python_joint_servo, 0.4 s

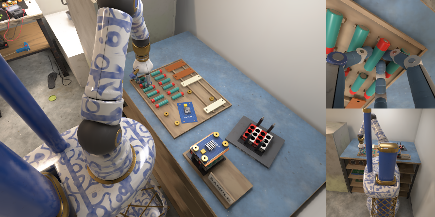R joints -39 39 5 106 -5 36 -39, 393 310 873, -1 0 -100, 7 100 -1, 17, tips 0 -24 147, 9 7 147, -12 7 146. Torso joints 568. Base. Camera 18 -317 1597, 38 48 -79, 80 -61 2
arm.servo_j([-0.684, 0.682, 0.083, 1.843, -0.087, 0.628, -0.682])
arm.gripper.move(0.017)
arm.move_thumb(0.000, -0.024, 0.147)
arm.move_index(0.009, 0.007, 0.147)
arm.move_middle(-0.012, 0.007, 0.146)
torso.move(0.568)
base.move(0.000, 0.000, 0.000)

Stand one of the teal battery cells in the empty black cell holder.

arm.servo_j([-0.681, 0.628, 0.090, 1.846, -0.084, 0.678, -0.682])
arm.gripper.move(0.002)
arm.move_thumb(0.000, -0.021, 0.146)
arm.move_index(0.008, 0.003, 0.145)
arm.move_middle(-0.011, 0.006, 0.146)
